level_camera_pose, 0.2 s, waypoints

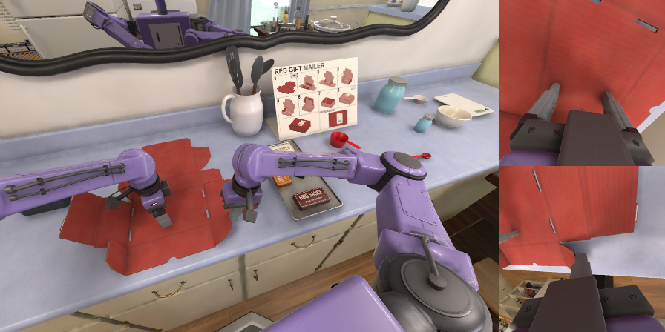R -47 497 280, -27 96 -8, 91 28 30, 0. L -273 537 317, 0 100 0, 47 0 -88, 83. Base. Camera 552, 0 72 69, 100 0 0
R488624320473596492591528530000 L432634329500600500547500412083 B500500500

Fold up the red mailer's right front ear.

R481623318461591488587541528000 L432638329500600499547499412084
